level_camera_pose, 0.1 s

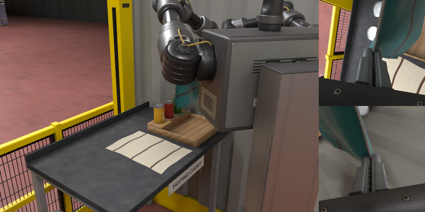R 233 384 1584, -32 73 60, -61 -64 45, 3. L 111 383 1418, -37 74 57, 61 65 -45, 2. Base. Camera 1537, 0 36 93, 100 0 0
R558596646468573560439436545003 L528596604463574557561565455002 B500500500

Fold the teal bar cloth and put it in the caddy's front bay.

R558596646468573560439436545006 L528596604464574557561565455000
